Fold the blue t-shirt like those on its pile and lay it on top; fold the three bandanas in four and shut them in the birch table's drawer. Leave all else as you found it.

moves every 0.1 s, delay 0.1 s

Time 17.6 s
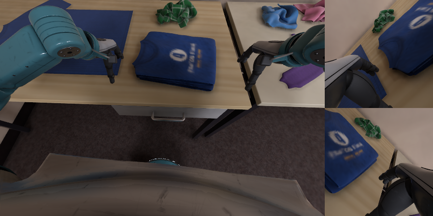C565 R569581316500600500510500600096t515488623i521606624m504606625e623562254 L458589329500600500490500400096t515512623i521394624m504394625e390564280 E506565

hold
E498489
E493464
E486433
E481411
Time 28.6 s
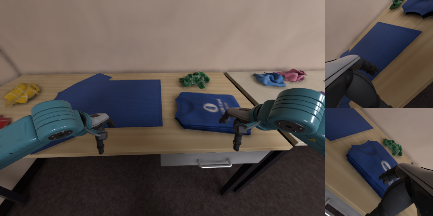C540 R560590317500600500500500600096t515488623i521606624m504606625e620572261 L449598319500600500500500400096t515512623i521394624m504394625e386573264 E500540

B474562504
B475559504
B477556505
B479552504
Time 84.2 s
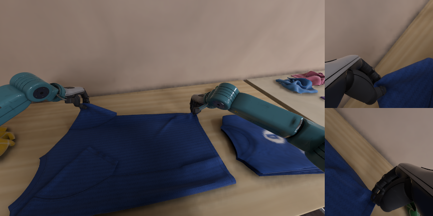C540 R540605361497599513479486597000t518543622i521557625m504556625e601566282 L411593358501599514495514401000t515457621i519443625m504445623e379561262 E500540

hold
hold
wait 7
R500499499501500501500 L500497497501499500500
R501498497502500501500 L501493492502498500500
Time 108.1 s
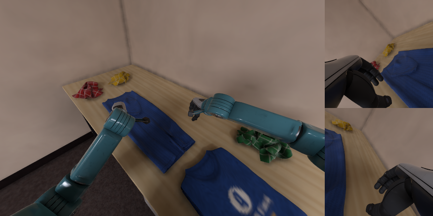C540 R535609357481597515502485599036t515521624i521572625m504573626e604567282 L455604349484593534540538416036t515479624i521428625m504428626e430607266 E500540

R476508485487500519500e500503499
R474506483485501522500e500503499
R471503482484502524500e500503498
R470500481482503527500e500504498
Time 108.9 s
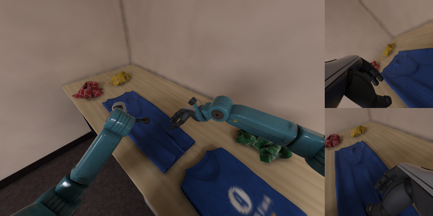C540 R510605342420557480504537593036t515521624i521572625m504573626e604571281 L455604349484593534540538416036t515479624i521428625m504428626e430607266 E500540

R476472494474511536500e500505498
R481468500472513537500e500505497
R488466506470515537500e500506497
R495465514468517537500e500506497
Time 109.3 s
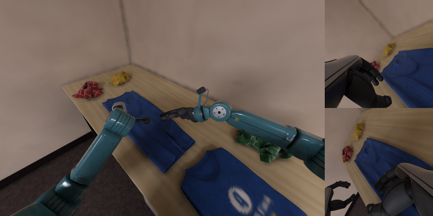C540 R501587343401493489487573567036t515521624i521572625m504573626e604573280 L455604349484593534540538416036t515479624i521428625m504428626e430606266 E500540

R502467521467518537500e500507497
R510469528465520538500e500506497
R517472533463521539500e500505497
R524476537460523540500e499504498
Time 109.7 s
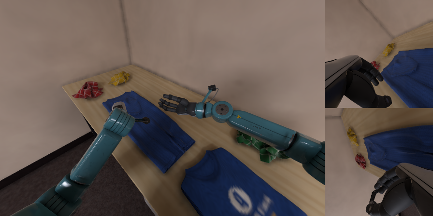C540 R505574354417451526461585537036t515521624i521572625m504573626e604575279 L455604349484593534540538416036t515479624i521428625m504428626e430607266 E500540

R530482540458523542500e499504498
R534490539456524544500
R536501535454523544500
R536512529454523544500
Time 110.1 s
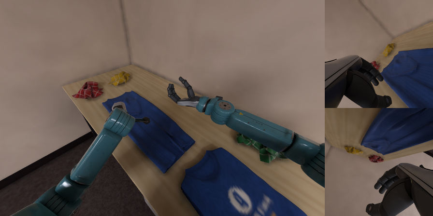C540 R523571374477455586417555506036t515521624i521572625m504573626e603576279 L455604349484593534540538416036t515479624i521428625m504428626e430607266 E500540

R533522522454522542500
R528532512455521540500
R523537503456521538500
R517541495457520535500
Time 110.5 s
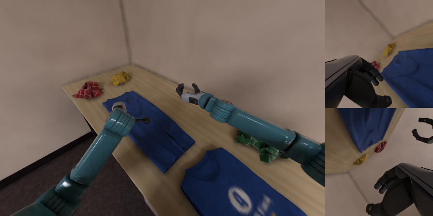C540 R536587379517517597401506516036t515521624i521572625m504573626e603576279 L455604349484593534540538416036t515479624i521428625m504428626e430607266 E500540

R510540488459519532500
R505539481460518529500
R501535476462516525500e500500501
R498531473465515522500e500498501
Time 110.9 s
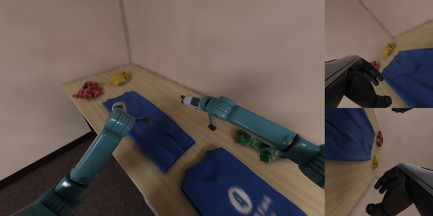C540 R538605369519573566411484543036t515521624i521572625m504573626e603577279 L455604349484593534540538416036t515479624i521428625m504428626e430606266 E500540

R496527472468514519500e500499501
R494522471470512516500e499500500
R494518473473511513500e499501501
R494513475477509511500e499500501
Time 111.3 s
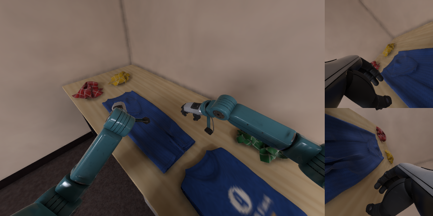C540 R536614358510594532423487562036t515521624i521572625m504573626e602577279 L455604349484593534540538416036t515479624i521428625m504428626e430607266 E500540

R494510478480507509500
R495507481483506507500
R496506485486505506500
R497503489490503504500
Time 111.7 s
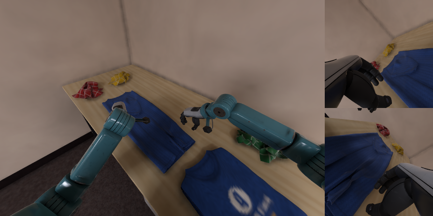C540 R533618348500600505431497572036t515521624i521572625m504573626e602577279 L455603349484593534540538416036t515479624i521428625m504428626e430607266 E500540

R498501493494502502500
hold
hold
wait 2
L506499500500501499500
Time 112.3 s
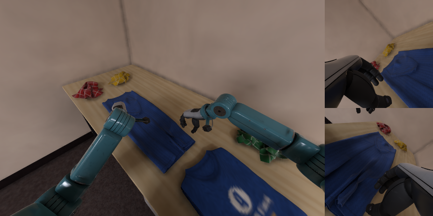C540 R533618346499600501432499573036t515521624i521572625m504573626e602577279 L455604349484593534540538416036t515479624i521428625m504428626e430607266 E500540

L518498501500503496500e502496506
L535496501501506491500e503492512
L551494499500508487500e505488517
L566492495498511485500e509484522
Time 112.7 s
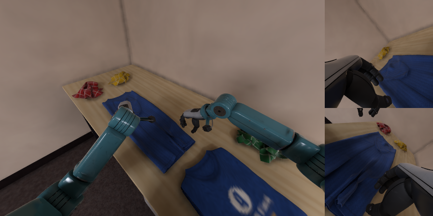C540 R533618346499600501432499573036t515521624i521572625m504573626e602577279 L469602349497594535537534414036t515479624i521428625m504428626e432604270 E500540

R501500500500500501500 L576492488496512484500e511479525
L580495479493512483500e512475527
L578500469490511485500e513471528
L570506461487509488500e513467529
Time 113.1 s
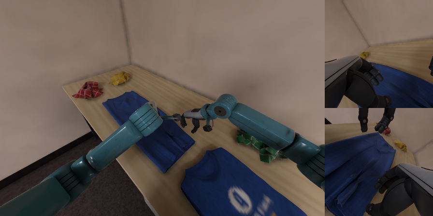C540 R533618346499600501432498573036t515521624i521572625m504573626e602577279 L502600341523594525529518406036t515479624i521428625m504428626e437594281 E500540

L558513457485506493500e513462528
L541520457483501498500e513459526
L522525460484495503500e513458523
L504528466486490507500e512458520
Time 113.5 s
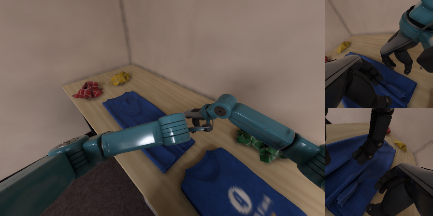C540 R533618346499600501432498573036t515521624i521572625m504573626e602577279 L521608323527596505528497404036t515479624i521428625m504428626e443577292 E500540

L489527475488486510500e511458516
L477523484492482512500e509460513
L469518491495481513500e509464509
L467513497498481512500e507470506
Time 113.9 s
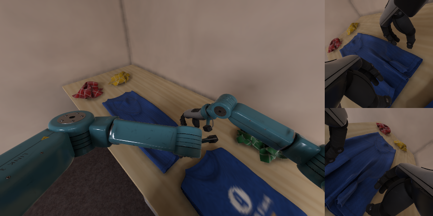C540 R533618346499600501432498573036t515521624i521572625m504573626e602578279 L510619314510600498554493416036t515479624i521428625m504428626e447561297 E500540

L469507501500483511500e506473504
L475503502502486509500e505479503
L483501502502491506500e504486502
L491501501501495503500e501493501
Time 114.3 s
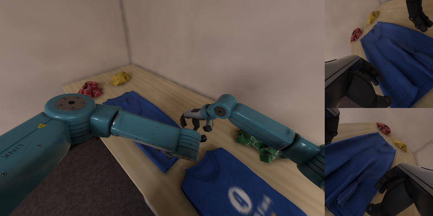C540 R533618346499600501432498573036t515521624i521572625m504573626e602577279 L501620315499600502568502427036t515479624i521428625m504428626e449552299 E500540

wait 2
L500500500
hold
Ri500501500 Li500499500m500499500
R499502500 L500501500
R499504500t500498500i500502500m500502500 L500503500t500502500i500498500m500498500
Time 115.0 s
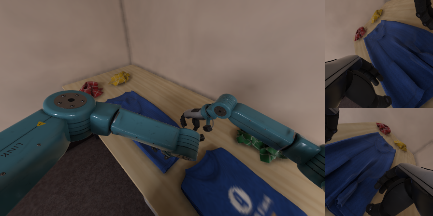C540 R533618346499600501432498573037t515521624i521573625m504573626e602578279 L500620315499600502569502427037t515479624i521427625m504427626e449552299 E500540

R500507500 L500506500
R501509500 L500507500t500502500m500498500
R500510500t500497500i500502500m500502500 L500508500t500503500i500498500m500498500
R500510500t500498500 L500508500t500502500
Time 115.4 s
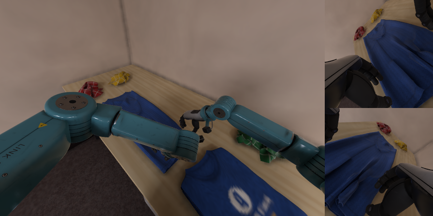C540 R533621346499600501432498573040t515519624i521574625m504575626e601579278 L500623315499600501569502427040t515481624i521426625m504425626e450554299 E500540

R500510500t500497500i500503500m500503500 L500508500t500503500i500497500m500497500
R500510500i500501500 L500508500i500498500m500498500e499508499
R500510500t500497500i500503500m500503499 L500508500t501503500i500497500m500497500e499510498
R500510500i500501500m500501499 L500508501i500499500m500499500
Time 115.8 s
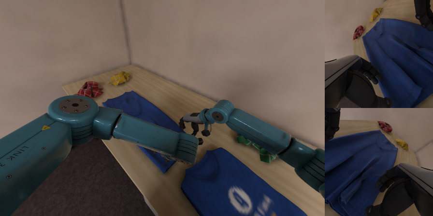C540 R533625346499600501431498573046t515517624i521577625m504577626e601580277 L500626315499600501568502427046t515483624i521423625m504423626e450557298 E500540

R500510500t501496500i500504500m500503500 L500508500t500504500i500497500m500497500
R500510500t501498500i500502500m500502500 L500509500t500502500i500498500m500499500
R500509500t500496500i500504500m500504500 L500508500t500504500i500496500m500496500
R500509500500500501500t500498500i500502500m500502500 L500508500499501500500t500501500i500498500m500498500e499508499
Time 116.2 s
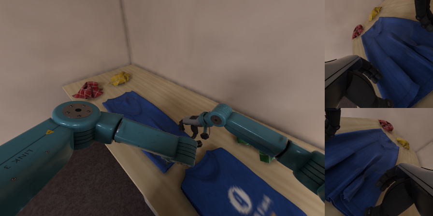C540 R533629347498600501432498573052t515513624i521580625m504580625e600582277 L500630316499600502568502427052t515487624i521420625m504420626e450559298 E500540

R500508500t500497500i500503500m500503500 L500506500t500503500i500497500m500497500e499508499
R500506500 L500505500500500500500
R499503500 L500502500
hold
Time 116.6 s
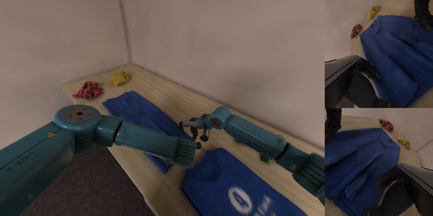C540 R533632346498600501432497573057t515511624i521583625m504583625e600583276 L500632315499600501568502427057t515489624i521417625m504417626e450562297 E500540

hold
hold
R500502500 L500502500
R500504501 L500504500
R500506501 L500506500
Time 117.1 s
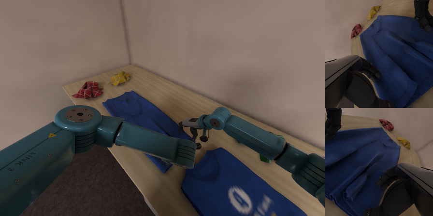C540 R532633346498600501432497573058t515510624i521583625m504583625e600584276 L500633315499600501568502427058t515490624i521417625m504417626e450562297 E500540

R499507501 L499507500e499509498
R499508501 L499508500
R499509501 L499508501
R499509501 L500509501
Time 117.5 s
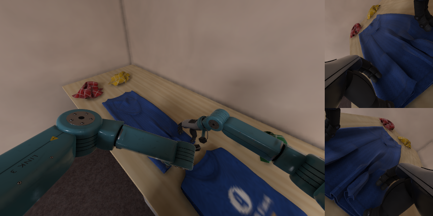C540 R532636347498600501432497573058t515510624i521583625m504583625e599585276 L500636315499600501568502427058t515490624i521417625m504417626e450565296 E500540

R499508500 L500508500
R499506500 L499506500
R499505501 L499505500e498508497
hold
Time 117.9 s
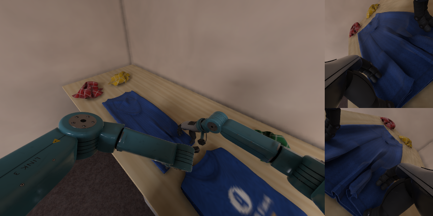C540 R532639347498600501432497573058t515510624i521583625m504583625e598586276 L500638316499600501568502427058t515490624i521417625m504417626e449567296 E500540

hold
Lm500499500
Rt501502500
hold
Rt501504500i500498500m500499500 Lt500497500i500502500m500501500
Rt501510500i499494500m500497500 Lt501492500i500505500m500503500
Rt501516499i499490500m500495500 Lt501486499i500509500m500505499
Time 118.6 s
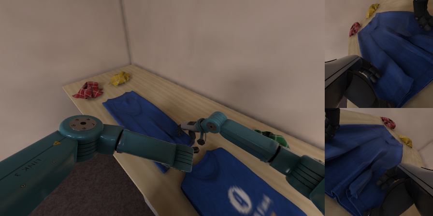C540 R532639348498600501432498573056t515511624i521581625m504583625e597586276 L500639316499600501568502427056t515489624i521418625m504418625e449568296 E500540

Rt501517498i500490499m500494499 Lt501485498i500509499m500505499
Rt501518497i500489498m500493499 L499502501t501484498i500511499m500507499
R500502501t501510498i500493499m500493499 Lt500491499i500507499m500507500
Rt500503500m500495500 Lt500496500m500506500
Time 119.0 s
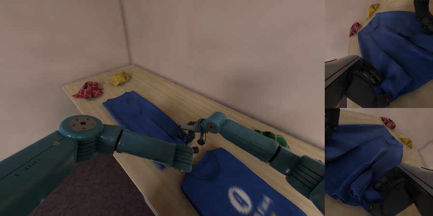C540 R532639348498600501432498573026t516530622i521568624m504574624e597586276 L500639316499600501568502427029t516471623i521430624m504425625e449568295 E500540

R500501501t500498502i500499501 Li500502500m500505500
Rt499497502i500500501m500498501 L500501500t500501500
R500501501t499495501i500502501 L499501501t500503501i500499501m500502500
Rt499493501i500504501m500500501 Lt499506501i500497501m500500501
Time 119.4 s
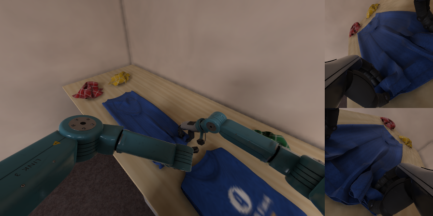C540 R531639348498600501432497573026t516529623i521568625m504572625e597586277 L499639316499600501568502427028t516472623i521431625m504428625e449568296 E500540

Rt499491501i500505500m500502500 Lt499507501i500495501m500499501
Ri500505500 Lt499507501m500498501
Rt500493501 Lt500507501i500496500
Rt500498500i500500501m500498500 Lt500502501i500499500m501500500
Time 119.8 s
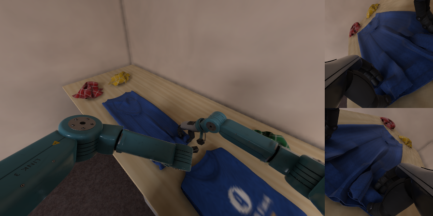C540 R531639348498600501432497573036t515522624i521573625m504574625e597586277 L499639316499600501568502427037t515479624i521427625m504427625e449568296 E500540

R500502500t500503500i500498500m500499500 Lt501495500i500504500m500502500
Rt500508499i500495500m500498500 Lt501490498i500507499m500504499
Rt501512498i500493498m500497499 Lt501489498i500507499
Rt501513497i500493498m500496499 Lt501490498i500506499m500505499
R500502501t501513497i500492498m500494499 L499501501t500492498i500505499
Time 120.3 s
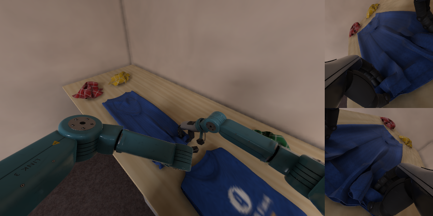C540 R531639348498600501432498573024t515530623i521567624m504571625e597586277 L499639316499600501568502427024t516470623i521433624m504429625e449568296 E500540

Rt501512497i500492499m500494499 Lt501491498i500506499m500505499
Rt501512496i500492498m500494498 Lt501489497i499508498m500506499
R499501501t501512496i500491498m500493499 L500501501t501488497i499509498m500507499
Lt501488496i499509497m500507498
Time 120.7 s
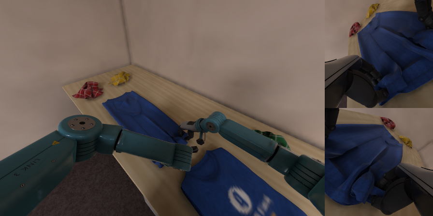C540 R531639348498600501432497573008t516541620i521561623m504566623e596586277 L499639317499600501568502427009t516461621i521439623m504435624e449568296 E500540

Rt501509497 Lt501491497i500508498m500505499
Rt501507498 Lt500494498i500506498
R500501500t501509497i499492498m501495499 L499501500t501492497i500507498
Lm500504499
Rt501515494i499488496m500493498 L499501501t501485494i500512496m500506498
R500501501t502517493i500487495 Lt501484493i500513496m500506498
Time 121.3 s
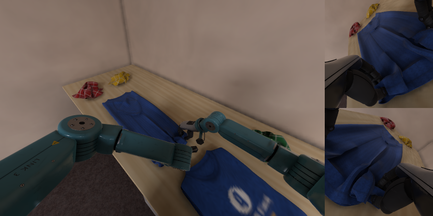C540 R531639349498600502432497573005t516541621i520560624m504562624e596586277 L499639317499600501568502427005t516460621i521441624m504439624e448568296 E500540

Rm500493498 Lt501483493m501506498
R499501501t502517493i500486495 L499500501t501482493i499513495m501506498
Rt502518492 Li499514495m501507498
Rm500493497 Lt501481492
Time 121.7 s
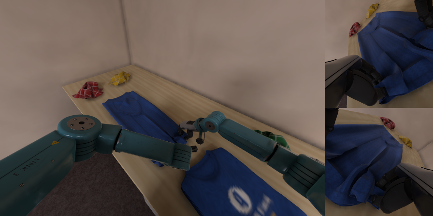C540 R530639349498600501432497573004t516541622i521560624m504561624e596586277 L499639317499600501568502427004t517460622i521442624m505441624e448568296 E500540

Ri499485495 L500501501m500507498
Li499515494m500508497
Rt502519492 Lt501480491
Rm501493497
Ri499485494 Li499515494
R500502501t502520492m501492497
hold
hold
Ri499484494
Rm500492497
Rt501520491
Rt501521491
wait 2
R500498502500500499500i498483493 L498497502499500499500
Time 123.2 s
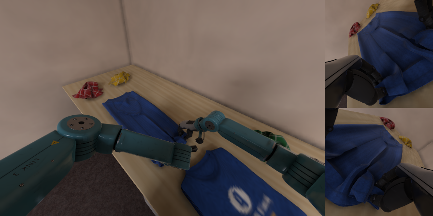C540 R530639349498600501432497573004t517541623i522560625m505560625e596586278 L498639317499600501568502427003t517460622i522442625m504441624e448568296 E500540

R501494505499500499500m500491496 L497493503
R501488509498500498500 L495488505498500498500
R502483512497500497500 L494484506498500498500t501479491
R500481513497500497500 L493482507497500498500
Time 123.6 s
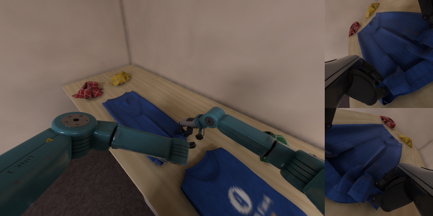C540 R531633353501600498432502573004t517541623i522560625m504560625e594583281 L496633319501600498568498427003t517460622i522442625m505442624e444565297 E500540

R497482512498500498500 L492482508497500498500i498516494
R494483512498500498500 L491482510497500497500m500507497
R492483511497500497500 L490483511498500497500
R490483511497500497500 L490483511498500498500t502479491e487486503
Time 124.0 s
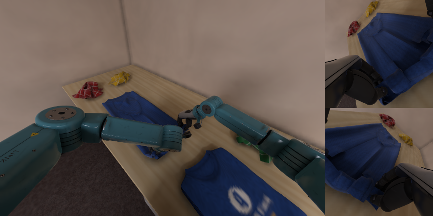C540 R529627357504600495432506573004t517541623i522560625m504559625e589578286 L493627323505600495568493427003t516460622i520442625m504443624e438561298 E500540

R490483511498500498500e485485514 L490483511497500498500i500517493
R490483511498500498500 L490483511497500498500
R490482511498500498500 L490483511497500498500t502478490m500507497
R490483511498500497500 L490484511498500498500
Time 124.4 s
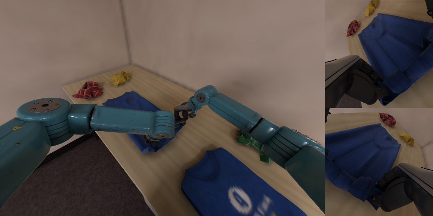C540 R525619362508599491432512572004t517541623i522560625m504559625e582572292 L489619328508599490567487427002t516460623i519442625m504443624e432555298 E500540

R491483512498500497500t501522490 L490484511498500497500
R491483511497500498500 L490483511498500497500
R490483511497500498500 L489483511497500498500
R490483511498500497500 L490483511497500498500
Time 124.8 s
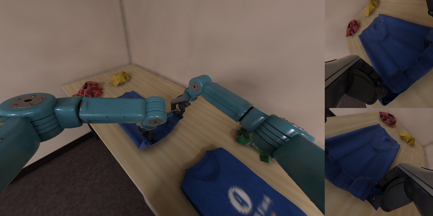C540 R521613366511599487432516572004t517541623i522559625m504559625e572565296 L485613331511599487567483428002t516460623i519442625m504443624e427552298 E500540

R490484511498500497500m500492497 L490484510498500498500
R492487509 L492487508498500498500
R495490507499500499500 L494490506
R498495504 L497495504
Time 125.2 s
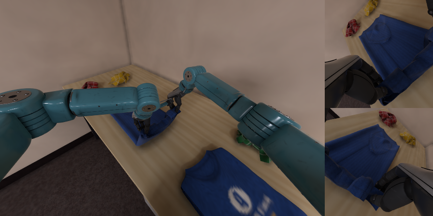C540 R518607370513598485433520571004t517541623i522559625m504559625e563559298 L482607335514598484566479428002t516460623i519442625m504443624e424549298 E500540

L499498502
R500500500
hold
hold
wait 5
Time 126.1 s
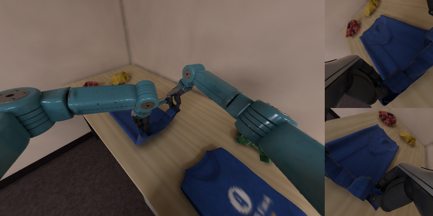C540 R518607370514598485433520571004t517540623i522559625m504559625e562558299 L481607335514598485567479428002t516460623i519442625m504443624e424549298 E500540

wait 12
R500496500 L500496500
R499491501 L499491501499500499500
R499485502499500499500 L499486502
R498482502 L498482502499500499500
R498480502499500499500 L498480503e498487500
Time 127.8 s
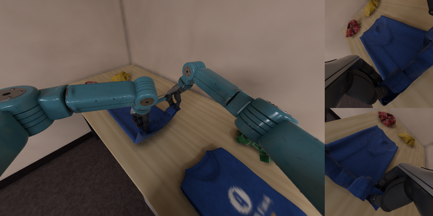C540 R518602370514598484433521571004t517540623i522559625m504559625e560555299 L481602336515598484566478428002t516460623i519442625m504443624e423546298 E500540

R499480503499500499500 L498480503499500499500e499486500
R498480502499500499500 L498480503
R498480502499500499500 L498480503499499499500
R499484502 L499484502
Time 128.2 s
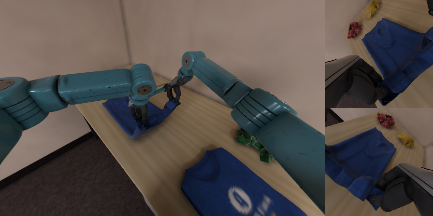C540 R517593371516597483433523571004t517540623i522559625m504559625e556548300 L480593337516597483566476429002t516460623i519442625m504443624e422541297 E500540

R499489502 L499489501
R499494501 L500495500
R500497500 L500498500
hold
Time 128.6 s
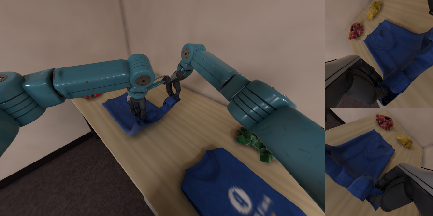C540 R517590372516597482433524571004t517540623i522559625m504559625e553545300 L480590337516597482566476429002t516460623i519442625m504443624e422540297 E500540

hold
hold
hold
B501502500
B506506500
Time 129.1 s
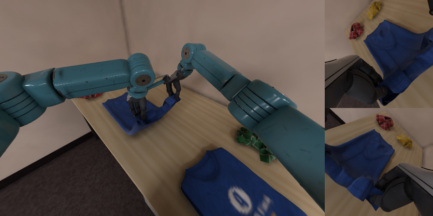C540 R517590372516597483433523571004t517540623i522559625m504559625e554546300 L480590337516597482566476429002t516460623i519442625m504443624e422540297 E500540

B514513500
B523521500
B531529500
B537535500
